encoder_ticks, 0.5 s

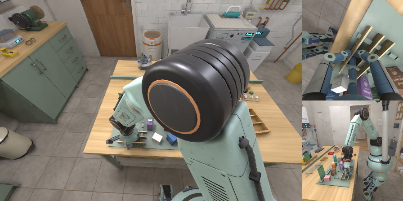R joints -49 30 117 -11 29 59, 267 332 36, 0 0 -100, 100 0 0, 6, tips 0 -13 147, 8 5 147, -9 6 146. Torso joints 288. Base. Camera 47 214 683, 62 3 -78, 5 -100 0
1487,2386,3382,1918,2377,2721,6,0,-13,147,8,5,147,-9,6,146,288,0,0,2048

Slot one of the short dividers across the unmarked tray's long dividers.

1487,2386,3382,1918,2377,2721,0,0,4,138,-11,-7,134,9,-5,134,288,0,0,2048
